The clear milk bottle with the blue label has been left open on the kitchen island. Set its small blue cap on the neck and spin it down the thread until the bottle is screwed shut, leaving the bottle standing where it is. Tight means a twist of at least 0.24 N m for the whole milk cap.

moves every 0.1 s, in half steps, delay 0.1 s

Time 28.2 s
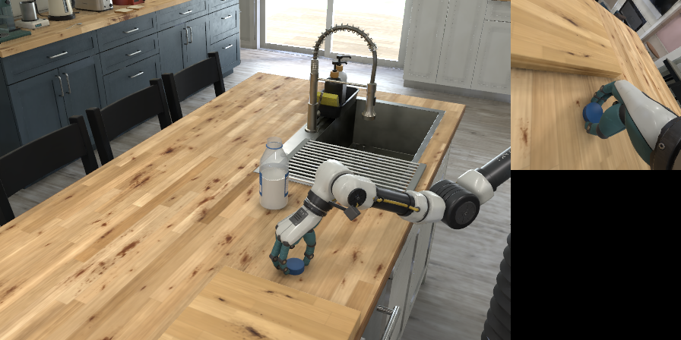C528 R522689489500600500409500458040t515519625i524574625m506575625r490541565l479539559e618663513

Rt503533490i499486497m499485495
Rt503533489i498483496m499482495r500500497l500500498
Ri498482496r500500497l500500498
Rt502532489l500500498
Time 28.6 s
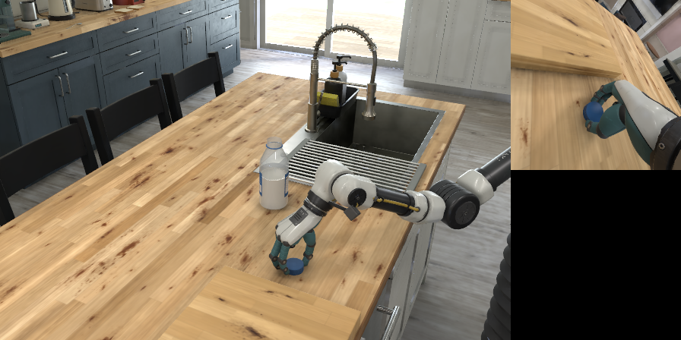C528 R522689489500600500409501458037t516522624i524573625m505575625r490541562l479540556e618663513

Ri498483496r500500497l501501498
hold
R503488501r500501497l500501498
R503472501
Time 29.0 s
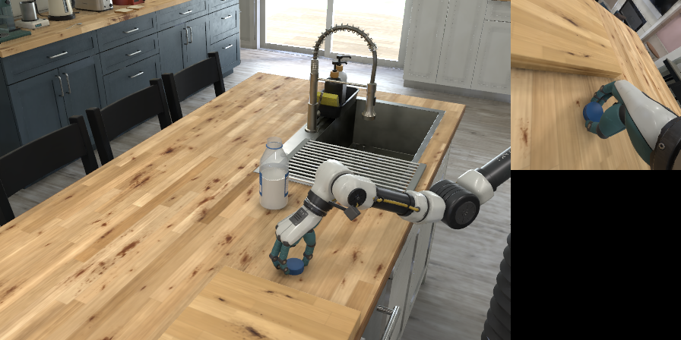C528 R522689489501600500409501458037t516522624i524573625m505574625r491541559l479540553e618663513

R502450504
R501430511r499501498l500501499
R500412522
R498400535
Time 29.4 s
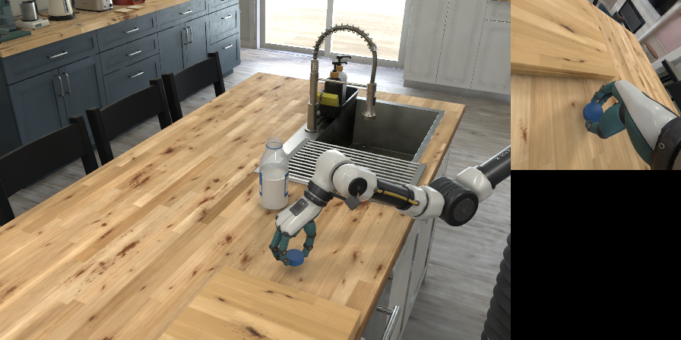C528 R522679490500600500409500458037t516522624i524573625m505574625r490542557l478541552e615659513

R496396549
R495396561
R493402571
R492408578
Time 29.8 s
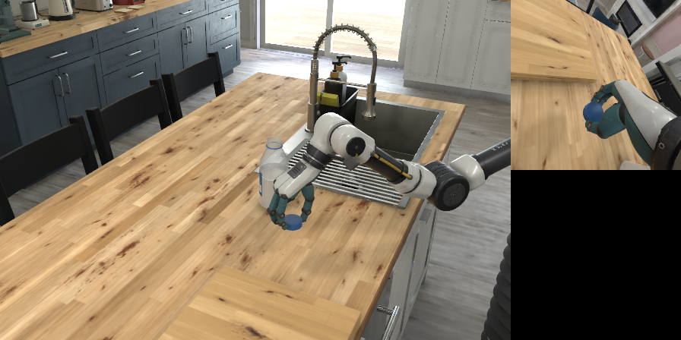C528 R520659501500600500409500458037t516522624i524573625m505574625r490542556l478542551e609649519

R492414585
R492422590
R492428594
R492434598
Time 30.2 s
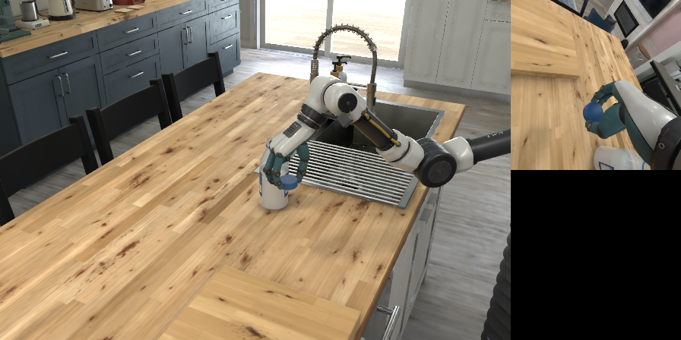C528 R518643518500600500409501458037t516522624i524573625m505574625r490542556l478542551e604638530

R490440604
R489448607
R491458601t501532489m501482494r500501500
R492468594
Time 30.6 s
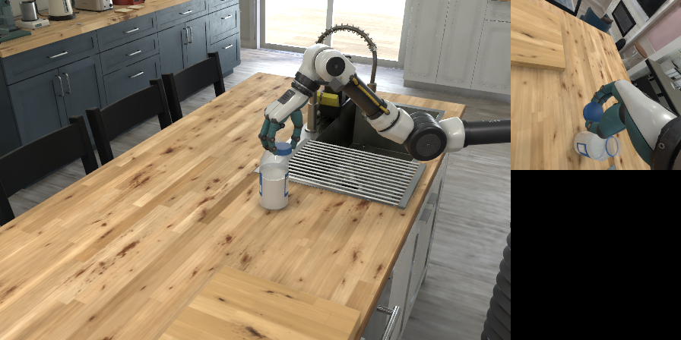C528 R515632539501600500409501458037t515522624i524573625m505574625r490542556l478542551e602625541

R494478581
R495486570
R498492553
R499494538
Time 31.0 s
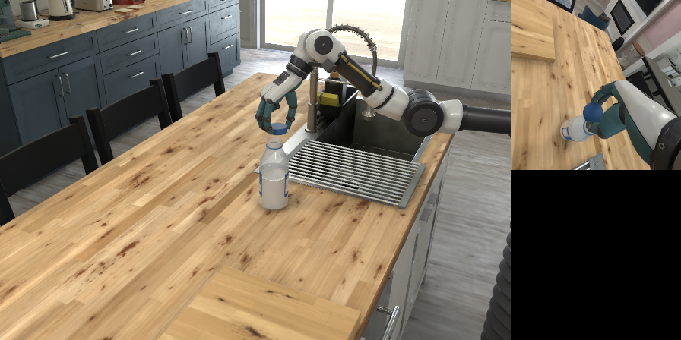C528 R514629555501600500409501458037t514521624i524573625m507574625r490543556l478542551e602615549

R500496527501502502500
R503496519
R504496512
R504496507
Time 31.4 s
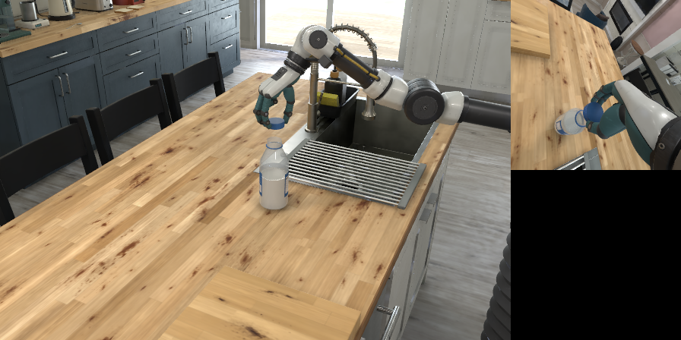C528 R513629561500600500409500459037t514521624i524573625m507574625r490543556l478542551e603611551

hold
Rt504533489
hold
hold
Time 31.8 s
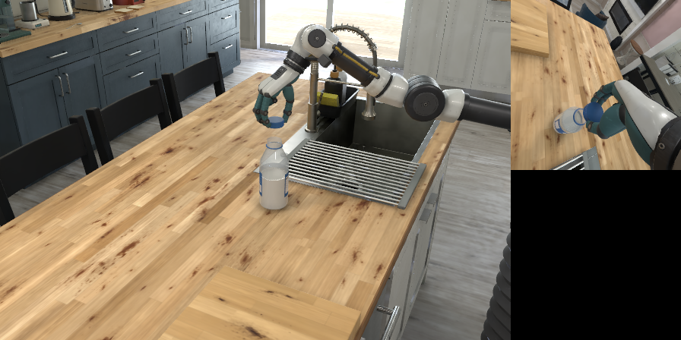C528 R513629562500600500409500459037t514521624i524573625m507574625r490543556l478542551e603610551

hold
hold
hold
R505508497
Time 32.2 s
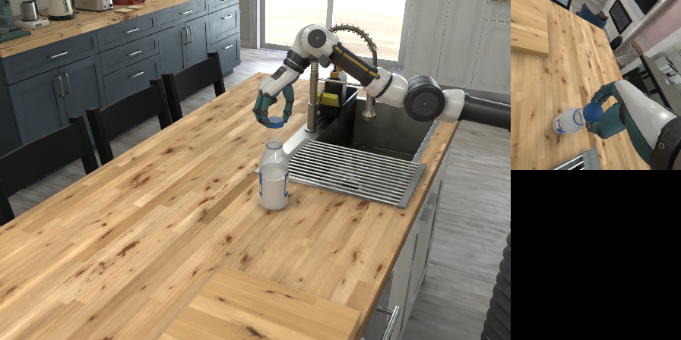C528 R512629562500600500409500459037t514521624i524573625m507574625r490543556l478542551e603610551

R505520497
R504530498
R504530498
R505526497
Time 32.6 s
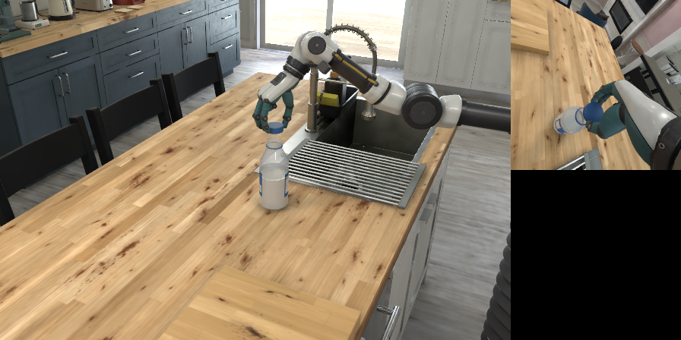C528 R512635562500600500409500459037t514521624i524573625m507574625r490543556l478542551e603617551

R505518497
R505510497
R505506497t505533489
hold
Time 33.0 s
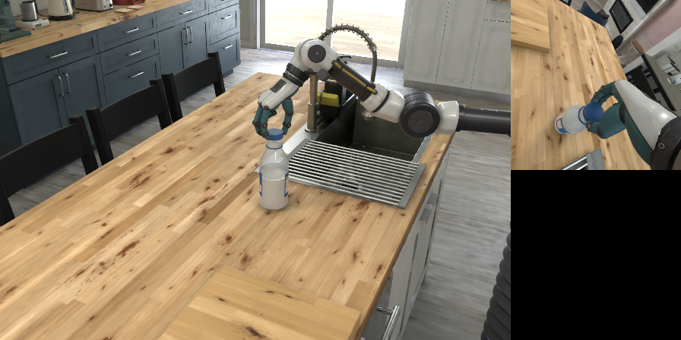C528 R512638562500600500409500459037t515521624i524573625m507574625r490543556l478542551e602622552

hold
hold
hold
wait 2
R507496496
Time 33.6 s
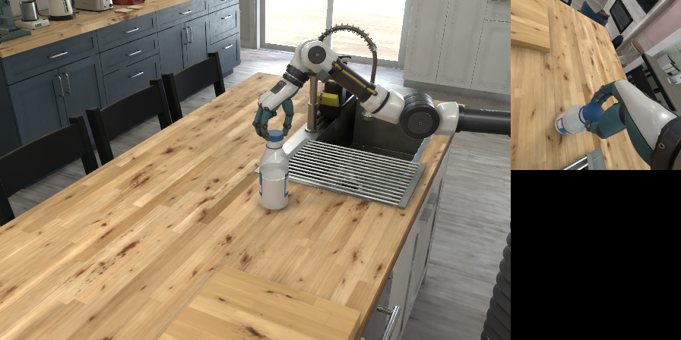C528 R512638562500600500409500459037t517521624i524573625m507574625r490543556l478542551e602622552

hold
hold
hold
R504498500t502533489
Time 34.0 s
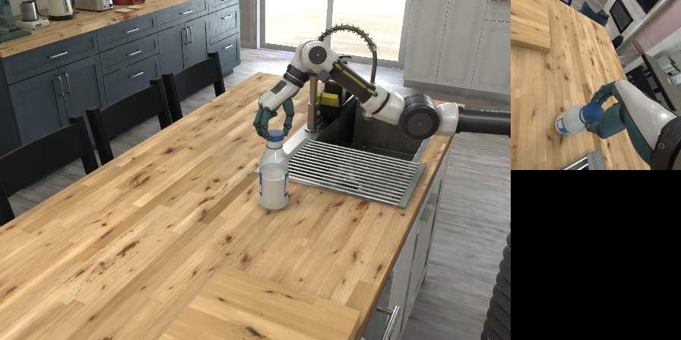C528 R513638561500600500409500459037t517521624i524573625m507574625r490543556l478542551e602623552

R504500500
R504504500
R504506500
R504510498
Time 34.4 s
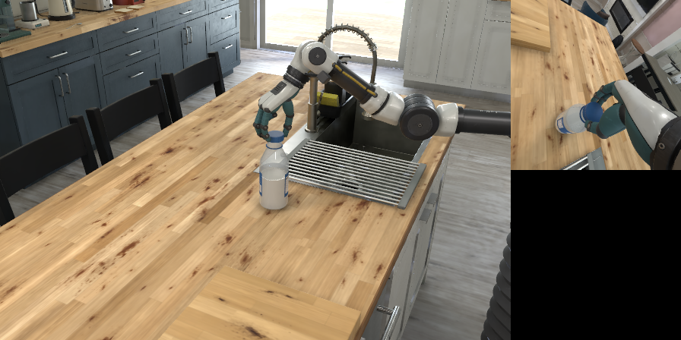C528 R513639562500600500409500459037t516521624i524573625m507574625r490543556l478542551e603624552

R504514498
R504522498
R504528498
R502536499
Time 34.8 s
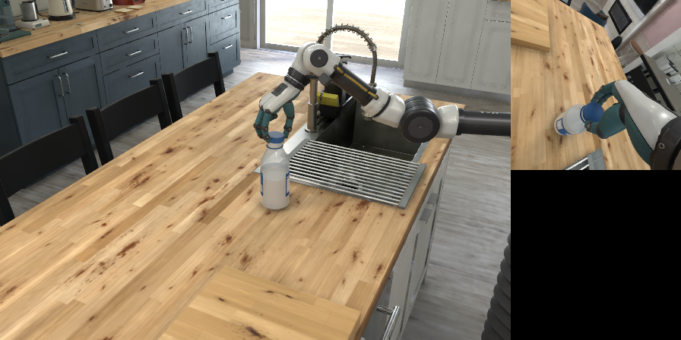C528 R513640562498600500409498459037t516520624i524572625m507573624r490543556l478542551e603626553

R502540499
Rm499485496
R500528500
hold
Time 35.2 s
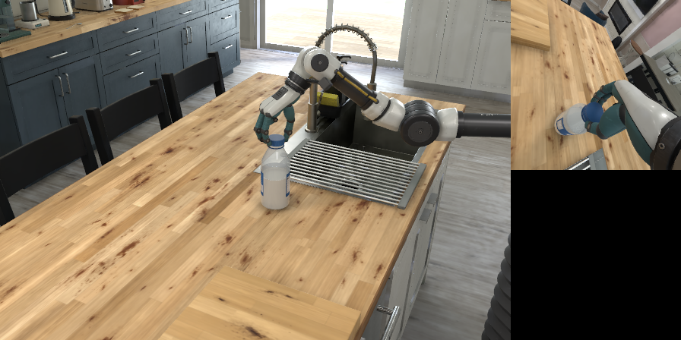C528 R513643562498600500409499459037t516520624i524571625m506573624r490543556l478542551e603628553

hold
hold
R501524497500510496500
R501526497500524496500
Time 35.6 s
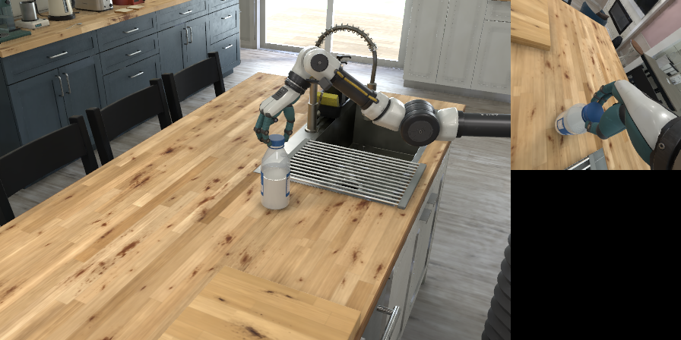C528 R513643562499600500408499461037t515520624i524572625m506573624r490543556l478542551e603629553

R501528497501540497500
R501528497501552497500
R499528498500558496500
R499528498500560496500
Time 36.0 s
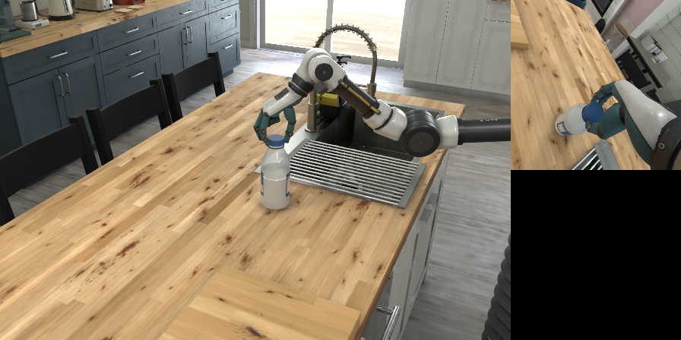C528 R513643562498600500400498492037t515520624i524572625m506573624r490543556l478542551e603635550

R499526498500562496500
R499526498501564497500
R501528497501564497500
R501528497500564496500
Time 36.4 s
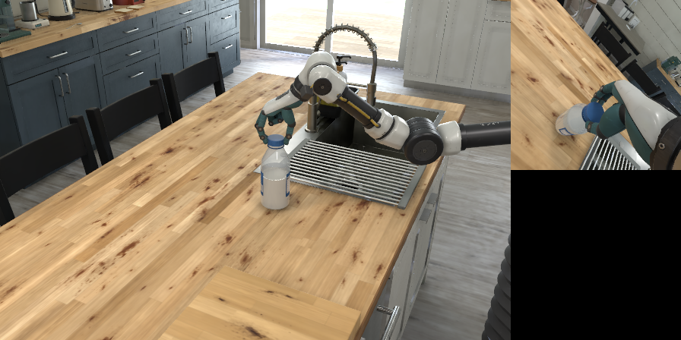C528 R513643562498600500408498539037t515520624i524572625m506573624r490543556l478542551e603637543

R499526498500564496500
R498526496500564496500
R501526497501562497500
R501526497501558497500
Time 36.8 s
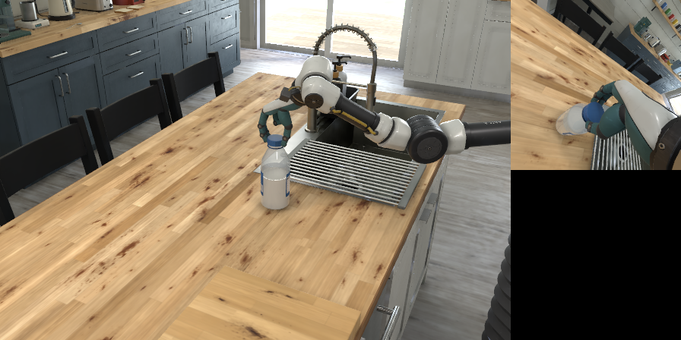C528 R512643562498600500429499570037t515520624i524572625m506573624r490543556l478542551e602630537

R501526497500548496500
R501526497500536496500
R501526497500520496500
hold
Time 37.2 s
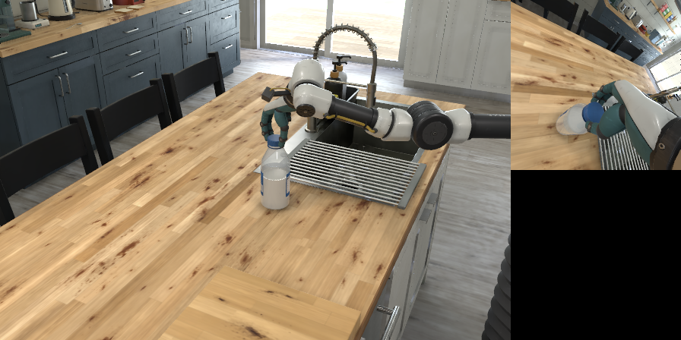C528 R512643562499600500448499586037t515520624i524572625m506573624r490543556l478542551e602619534

hold
hold
R502516495t502518496i499492498m500492498
R502506495t500501500i500499500m500499500
R503496496t500498500i500502500m500502500
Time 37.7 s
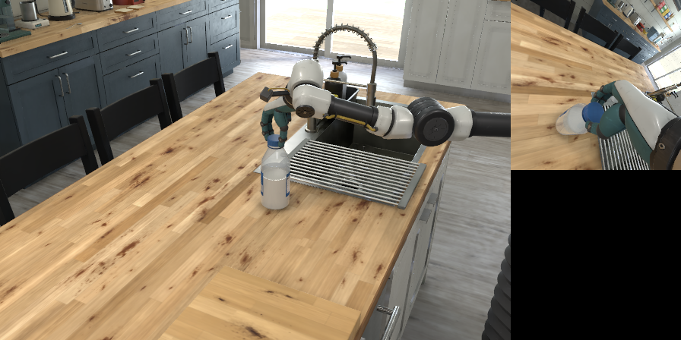C528 R512643562499600500449499586038t515520624i524572625m506574624r490543556l478542551e602618534

R504488498t500496500i500504500m500504500
R505478497500496500500t501491499i500510500m500510500r500499502l500499501
R508472498501492502500t501497500i500504501m500504501r500498504l500498504
R511470499500490500500t500498500i500503500r500499503l500499503
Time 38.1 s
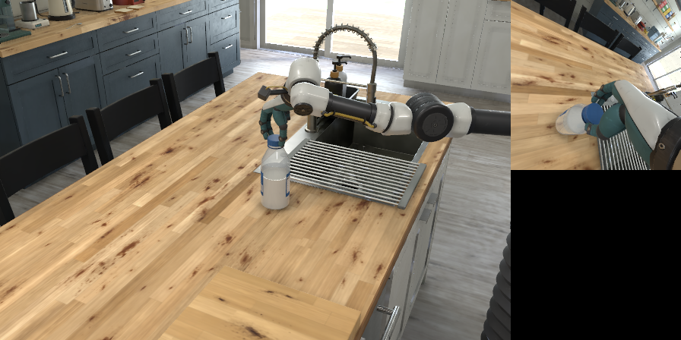C528 R512641562500600500447500585051t515513624i524579625m505580624r490542557l478541552e602616534

R512472501500486500500t500507501i500494501m501495501r500499508l501498507
R510478502500478500500i500495500m501490500
R507492501500470500500t500506500i500495500m501495500
R504498500500460500500t500505500i500494500m500495500
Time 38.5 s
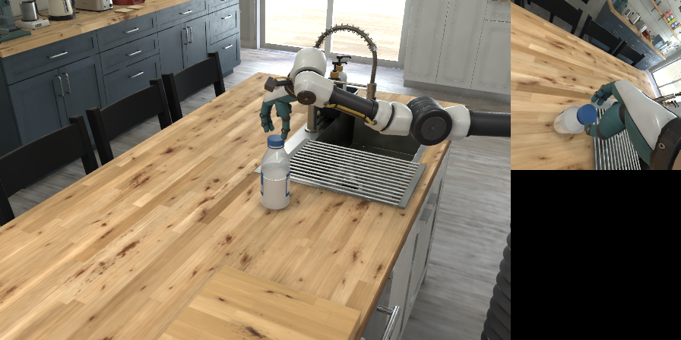C528 R513636562500600500437500578041t515518625i524575626m506574625r490541565l479539559e602622535

R503498501500450500500t500504500m500497500
R504496500500446500500t500504500
R504496498500444500500t500507499i499496499m500496499r500500499l500501499
R504496498500444500500t500502500i500500499m500499500r500499500l500501500
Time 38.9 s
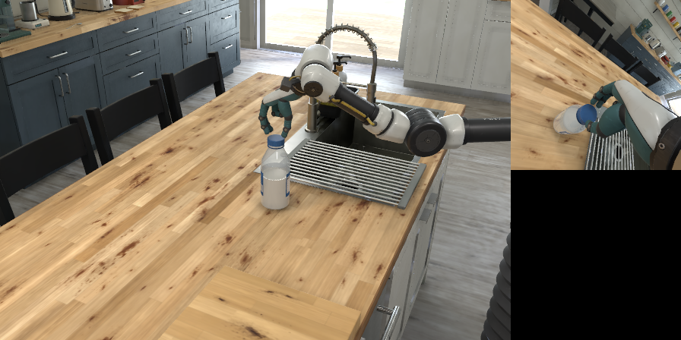C528 R513637562500600500415500553032t515523625i524570626m506570625r490541566l479539560e602629540

R502496499498444501500i500501500
R503496501498444501500t500498500r500500501l500500501
R504498498500444500500
R504496498500442500500
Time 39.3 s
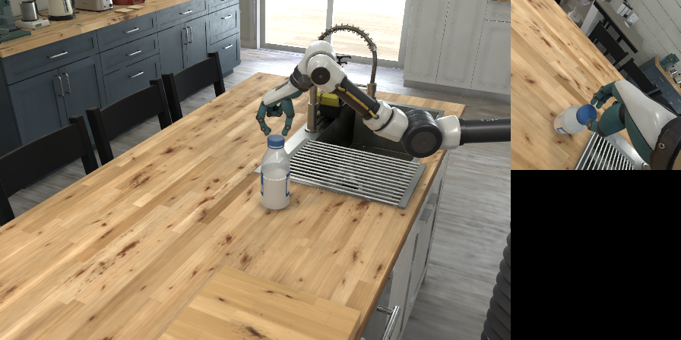C528 R513637562500600500401500511031t515524624i524570625m506569625r490540566l478539560e602631546

R504496498500444500500
R504496498498444501500
R504496498498446501500
R504494498498454501500
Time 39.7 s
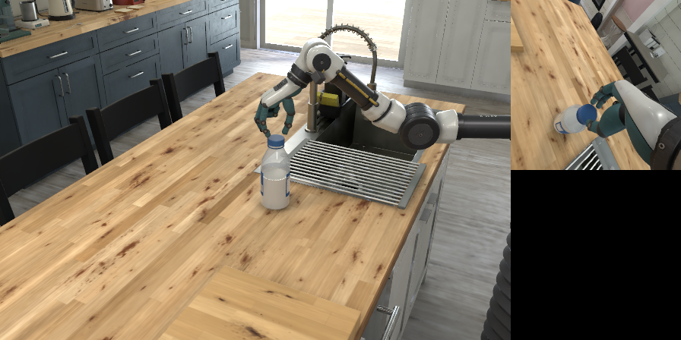C528 R513637562500600500404500473031t515524624i524570626m506569625r490540566l478539560e602625551

R504496500500464500500
R504498498501478502500
R504496498501488502500
hold
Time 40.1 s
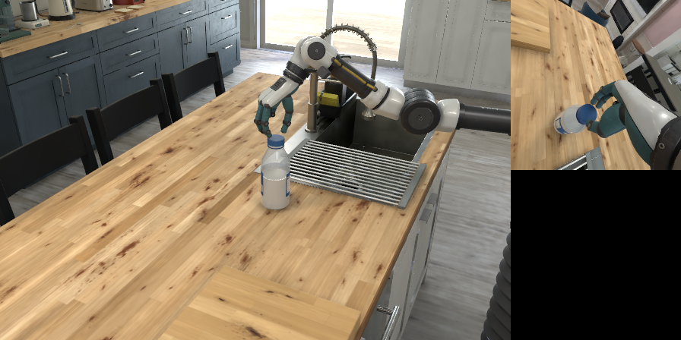C528 R512637562500600500410500456031t515524624i524570626m506569625r490540566l478539560e603619553

hold
hold
R508506498
R510516497
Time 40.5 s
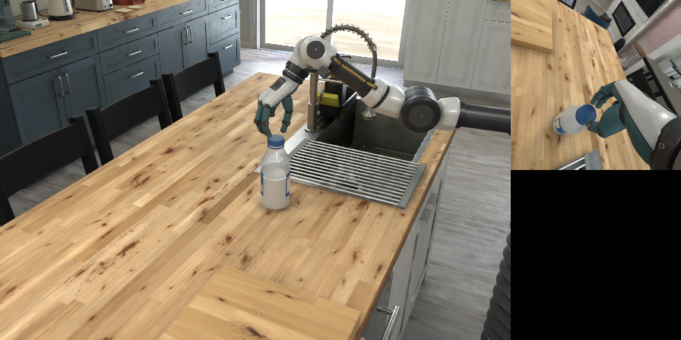C528 R512637563500600500411500455031t515524624i524570626m506569625r490540566l478539560e603619553

R508524498
R506526499
R506532499499502498500m500501501
R506540499500504496500
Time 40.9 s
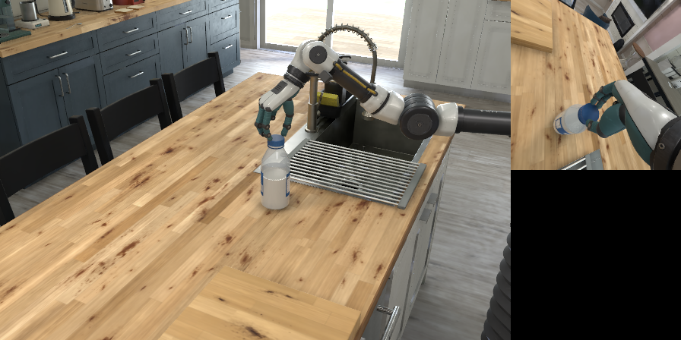C528 R513639562497600500410498456031t515524624i524570625m506569624r490540566l478539560e603625554

R504542500501514493500m500501502
R504540500501524493500m500503502
R504540500500538491500t501505499i500497499m500500501r500500499l501500499
R503540501500548491500t502510498i499495499m500497500r500500497l501500497
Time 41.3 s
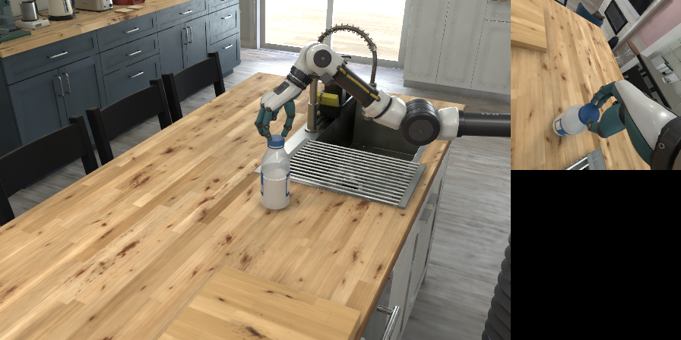C528 R513639562496600500406496466031t514524624i524571625m506570623r490540566l478539560e603631553

R502540499500554491500t502514497i499492499m500494500
R502540499500556491500t503518495i499489498m500492499r500500497
R502540499500556491500t503519495r500500497l501500497
R502540499500556491500t502515497
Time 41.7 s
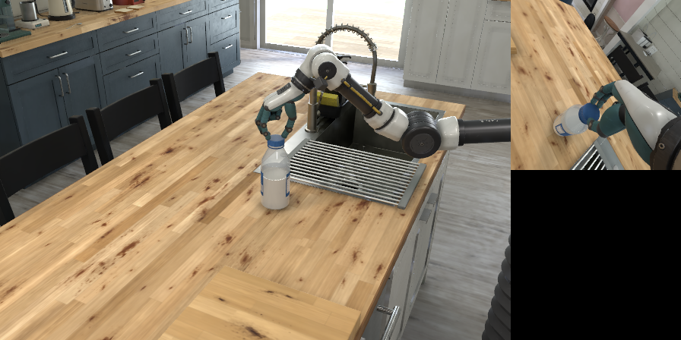C528 R513639562496600499400496502025t514528623i525571625m506566623r490540563l479539557e603636549

R502540499502556490500t503511498i498491499m500500501r500500497
R500540500502556490500t503506499i498493499m500504502r500500497l500500498
R500540500502556490500t503503500i498494500m500505502l500500498
R500540500500556491500t502500500i498495500m500506502r500501497l500500498
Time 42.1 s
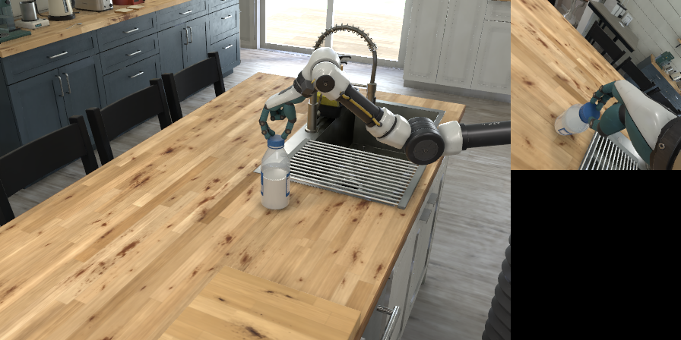C528 R514639562496600500408497538022t513530623i525571625m506563622r490540560l479540554e603636542

R501540502500556491500t502499501i498496500m500507502r500501499l500501499
R501540502500556491500t502498501i498497500r499502500l500501500
R503540501500556491500t501497501m500507502r499501502l500501502
R503540501500554491500i499498500r500500503l500500503
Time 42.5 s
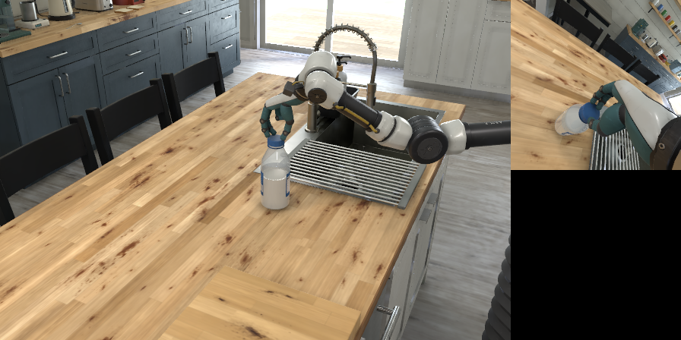C528 R514639562496600500428497570024t514529623i525571625m506565623r490541558l479540553e602630537

R503540501500546491500t501496501r500500503
R503540501500534491500i499499500r500500503l500499502
R504540500500520491500r500500502l501499502
Rt501498500i499498500
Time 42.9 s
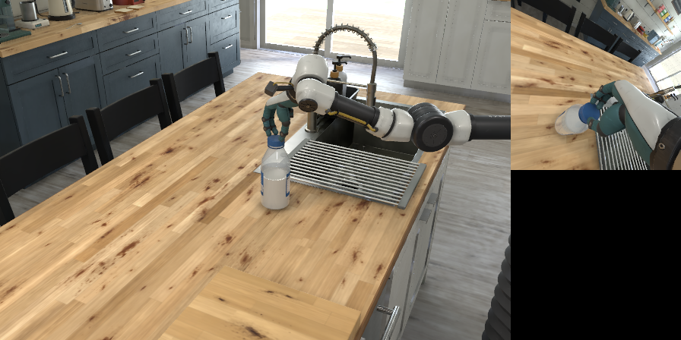C528 R514639562497600501451498587025t515528623i525571625m506566623r490541562l478540556e602620534

R503540501499504494500t501500500m500504502l501500500
R503540501t501501500i498496500m500503502r500500498l500501498
Rt501505500i498495500m500502502r500500497
Rt501507499i498494499m500501501l500500498
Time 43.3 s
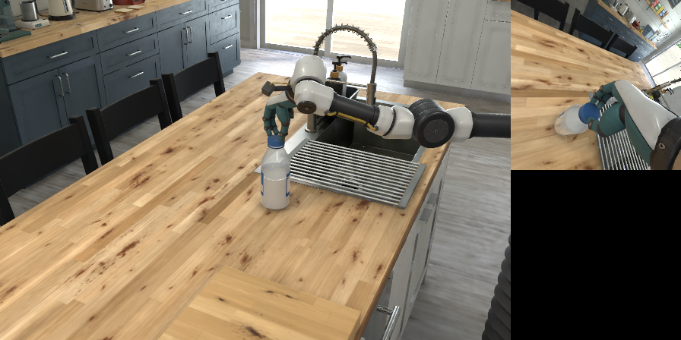C528 R514639562496600501452497588025t515528623i525571625m506566622r490541562l479540556e602620534

R502532499t501505500i499495500m500502502
R497516499498500492500t500499500i499498500m500504502r500500502l501500501
R496502497t500494501i499501501m500507503r500499505l500499504
R499490498t500492501i499503501
